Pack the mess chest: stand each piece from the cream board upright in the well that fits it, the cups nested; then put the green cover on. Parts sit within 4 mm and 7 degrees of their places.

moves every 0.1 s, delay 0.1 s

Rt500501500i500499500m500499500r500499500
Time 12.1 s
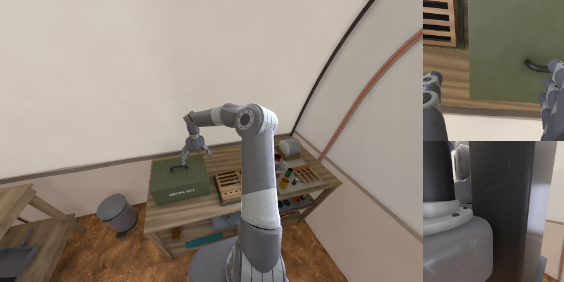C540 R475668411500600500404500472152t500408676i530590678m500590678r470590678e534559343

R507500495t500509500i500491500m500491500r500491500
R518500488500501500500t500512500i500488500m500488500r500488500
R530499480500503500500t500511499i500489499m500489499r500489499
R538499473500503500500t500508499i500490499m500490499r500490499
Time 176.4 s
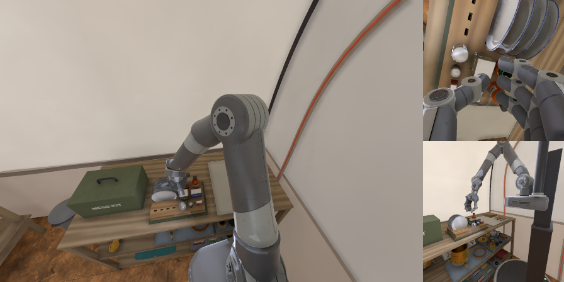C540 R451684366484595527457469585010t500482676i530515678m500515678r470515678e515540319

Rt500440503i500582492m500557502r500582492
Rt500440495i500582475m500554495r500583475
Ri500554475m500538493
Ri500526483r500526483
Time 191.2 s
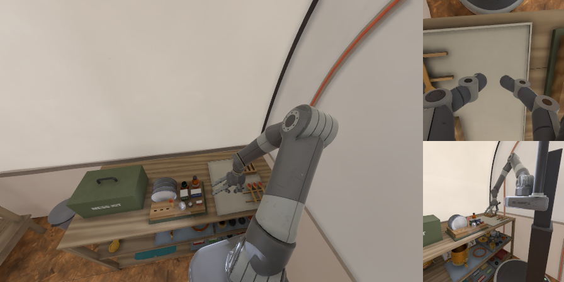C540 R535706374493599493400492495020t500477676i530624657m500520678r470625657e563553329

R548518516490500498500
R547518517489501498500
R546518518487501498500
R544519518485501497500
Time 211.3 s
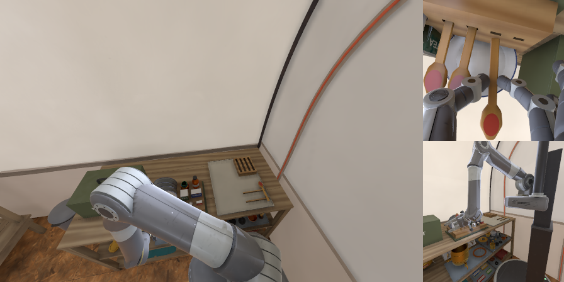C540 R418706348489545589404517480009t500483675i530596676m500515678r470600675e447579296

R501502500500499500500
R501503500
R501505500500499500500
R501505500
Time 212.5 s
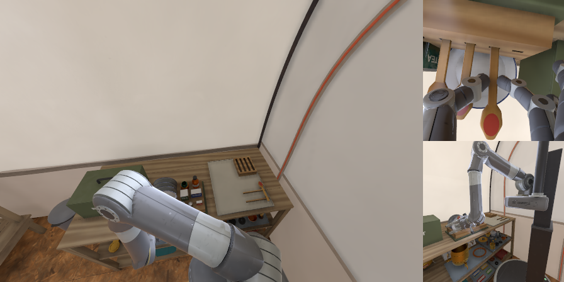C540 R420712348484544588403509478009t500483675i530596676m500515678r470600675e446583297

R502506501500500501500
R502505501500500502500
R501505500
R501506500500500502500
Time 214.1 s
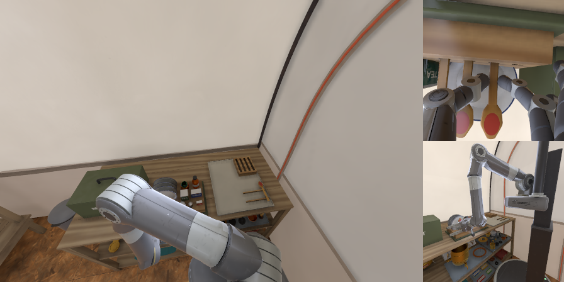C540 R421717349481544588403503478012t500481676i530597676m500516678r470600675e444589298

R500497497t500497500m500503500
R505482486i500506496m500503500r500506497
R510468475i500517490r500514491
R510469471499500500500t500499500i500519489m500502500r500513491
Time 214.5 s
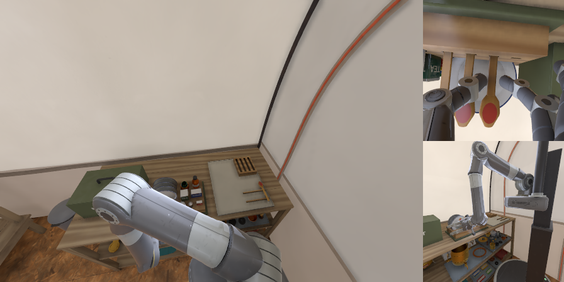C540 R423712344481544588403503478018t500478676i530599674m500519678r470603673e445586296

R508477473496501499500i500519487m500501500r500511492
R509474483491501498500i500513490r500513490
R511465491487501498500i500509493m500499500r500511492
R512461499484501498500i500505496
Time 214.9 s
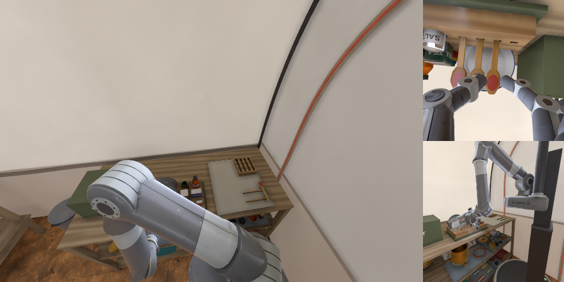C540 R427700335482553583403502478020t500477676i530621660m500521678r470619662e452570294

R511461506483501498500r500503497
R512462511483501497500
R518464516482501496500i500502498r500503497
R526469519481501497500r500505496
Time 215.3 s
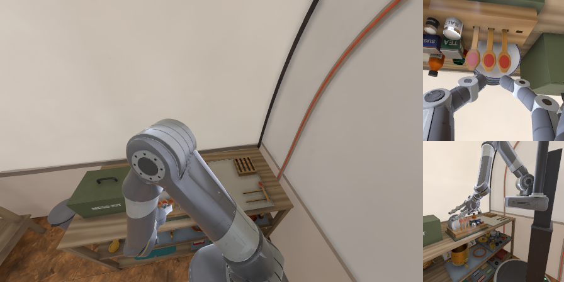C540 R432684337486572568402501478019t500477676i530622659m500520678r470621660e478546300

R536479522481501498500
R544491524482500498500r500503497
R548501525484500498500
R550507524487501498500
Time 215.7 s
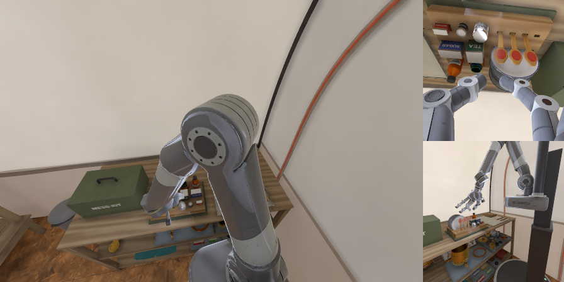C540 R449677346489588547402500478019t500477676i530623659m500520678r470625656e504533297

R549512522489501498500
R549515520489501498500
R549518520490501499500
R548519520492500499500
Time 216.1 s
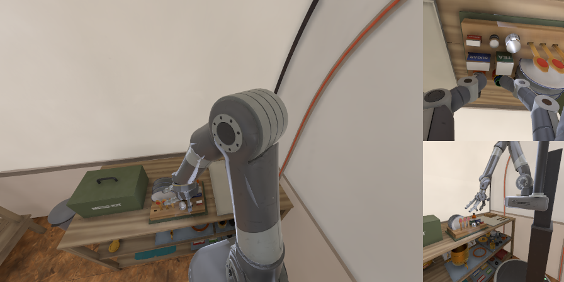C540 R470682355492595531402498479019t500477676i530623659m500520678r470625656e515532301

R548520519493500498500
R548521518493500498500
R548521518492500498500e538516533
R548521518493501499500e542518532
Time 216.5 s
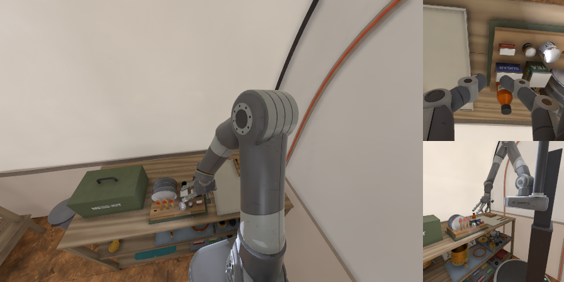C540 R492692363494598520402498479019t500477676i530623659m500520678r470625656e526536314

R548521518493501499500e543520528
R549520517493500498500
R548519517492500498500
R549519517492500498500
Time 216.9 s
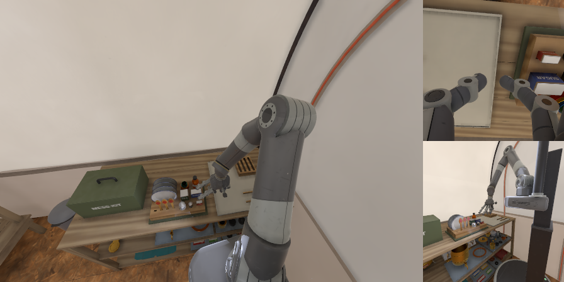C540 R513701371496600509402498480019t500477676i530623659m500520678r470625656e545545326

R549519516492500499500
R549518516492500499500
R550516515492501498500
R550516515492501497500
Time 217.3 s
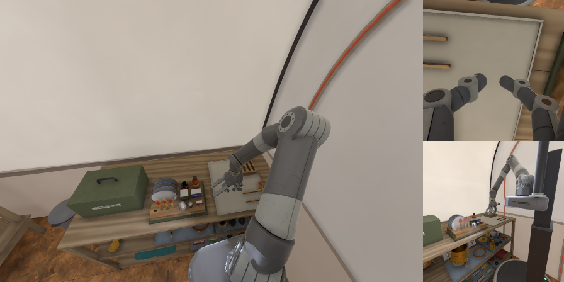C540 R534709378497600496402496481019t500477676i530623659m500520678r470625656e563557333

R550515514491500498500
R551514514490500498500
R553512513490500498500
R552510512490500497500e516529511
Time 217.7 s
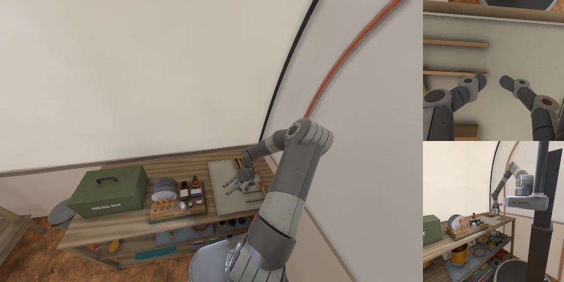C540 R557716384500598481402496482019t500477676i530623659m500520678r470625656e574569338

R553508510489500497500
R553508510488500497500
R552509510488500497500
R546509509490500498500
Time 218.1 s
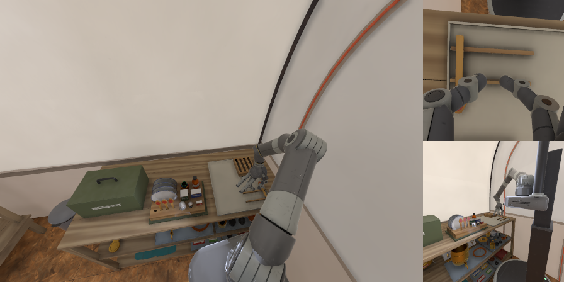C540 R580719388503593464402496482019t500477676i530623659m500520678r470625656e580582343

R535508506493500498500
R521507503496500498500
R509504501498500498500
hold
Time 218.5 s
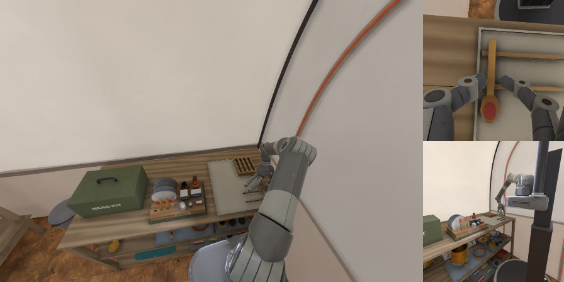C540 R593722390504589456402496483019t500477676i530623659m500520678r470625656e581595348

hold
R500508498
R500516497
R500518496
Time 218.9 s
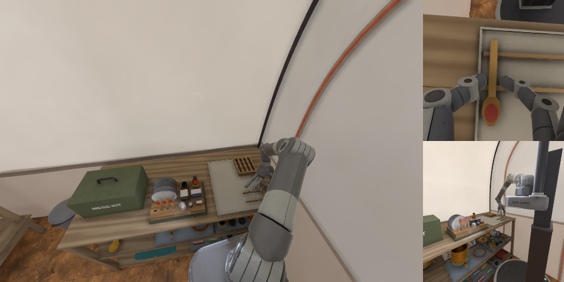C540 R594725390505589455401497483019t500477676i530623659m500520678r470625656e581596349

R500515497t500504500i500502498m500496500
R500509498m500495500
R500504499t500504500m500495500
Rt500504500
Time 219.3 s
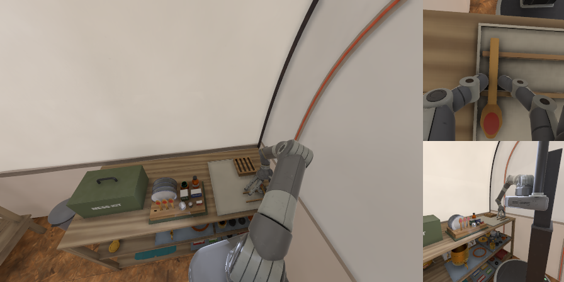C540 R594731389505589455401497483013t500480676i530622660m500516678r470625656e581600350

R500501500t500503499i500502498m500494498r500498502
Rt500507497i500498501m500487494r500493506
Rt500509496i500494505m500483492r500493506
Ri500493506m500485493r500492506
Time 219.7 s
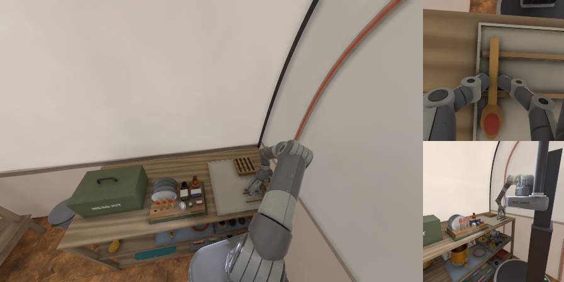C540 R594731389505589455401497483009t500482675i530618663m500514678r470621660e581600350

Ri500494504m500485494r500492506
R498498499i500495504r500492506
R491490498501499500500i500495503r500492505
R482482496502499500500i500494504m500484493r500492505e499477493
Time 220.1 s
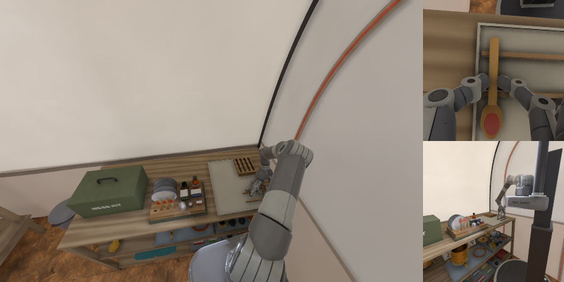C540 R593730388505589455402497483009t500482675i530610668m500514677r470613666e581600349

R468477492503500500500r500492505e497468490
R456477489505500500500i500495503r500492505
R450479489506499501500t500509496i500498501r500492505
R449480489506499501500i500498501r500493504
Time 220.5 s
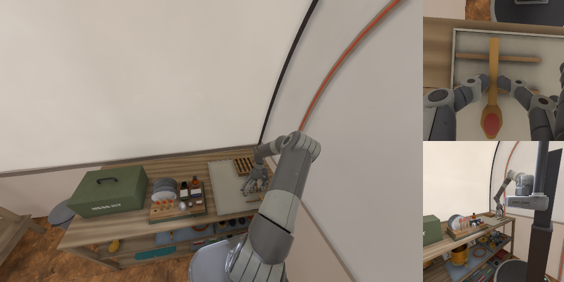C540 R578721385506592461402498482009t500482675i530604672m500514677r470603673e579586346

R450482488506500501500
R450483487507500501500i500498501r500498501
R448484487508499502500e486471487
R448484487509499502500e485473487
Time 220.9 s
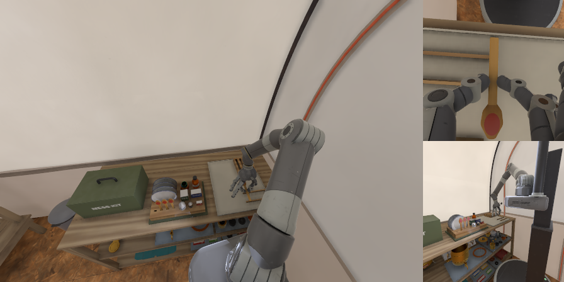C540 R555713380505596472402500481009t500482675i530602673m500514677r470597676e572571341

R449484487509500501500i500498501r500499500e481473488
R449484487509500501500
R449485487509499502500
R449486486509499502500i500498501r500498500
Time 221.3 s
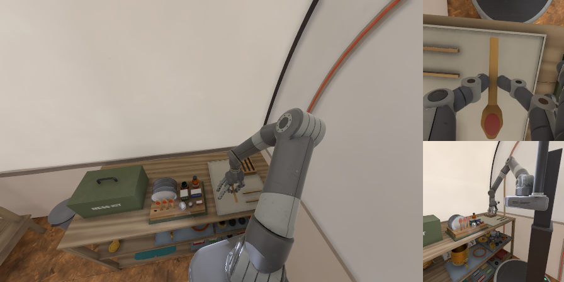C540 R533706374504599486402501480009t500482675i530601674m500514677r470596676e563559336

R449486486510499501500
R448485486510499501500
R448485486510499502500
R449486487509499502500
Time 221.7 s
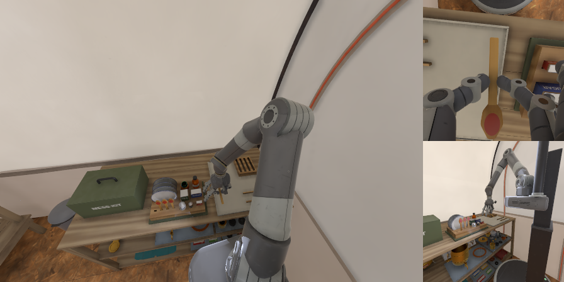C540 R510700368503600501402503478009t500482675i530599675m500514677r470594676e548549330

R450486487509499501500
R449486486510499501500e459485481
R448486486510499501500e460488479
R449487486510499501500e461490478
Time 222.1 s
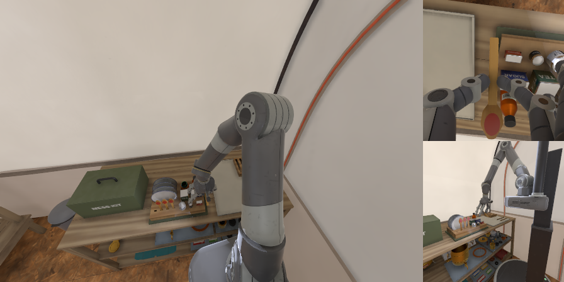C540 R488694362501599516403505477009t500482675i530599675m500514677r470594676e529541323

R449487486510499502500e463493479
R448487486511499502500e466495481
R448487487511499501500
R448487487511499501500
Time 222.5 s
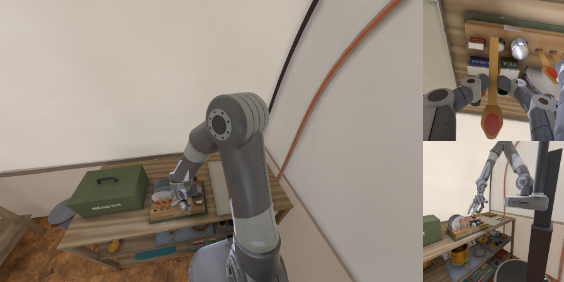C540 R465688356499595531403507477009t500482675i530599675m500514677r470594676e513537314

R448488487511499501500
R449490487511499501500
R448491486512499502500
R447491486513499502500
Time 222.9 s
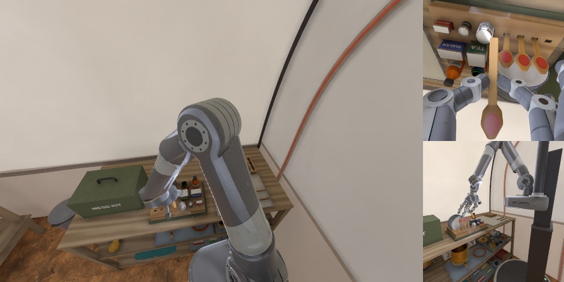C540 R445683351498589545403509477009t500482675i530599675m500514677r470594676e499539309

R447493486513499501500
R447495487514498501500
R447500488516498502500
R451506489517498502500
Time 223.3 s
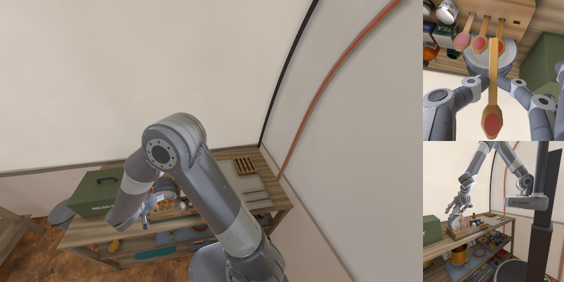C540 R418680345495577564403512477009t500482675i530599675m500514677r470594676e483545305

R465520493518498501500
R481533499518498501500
R498544505517498502500e453549489
R510548509515498502500e459551492
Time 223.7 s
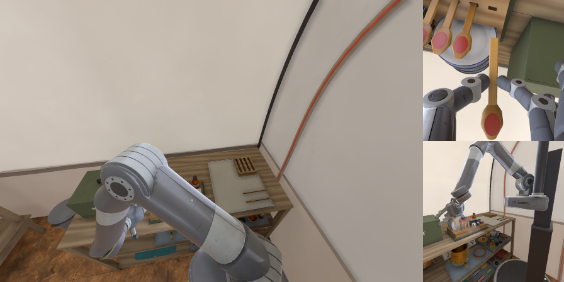C540 R405690343492558581403515479009t500482675i530599675m500514677r470594676e461561298

R513541508511498501500e469543493
R510529505507499500500e480531495
R506516503
R504506502501500500500
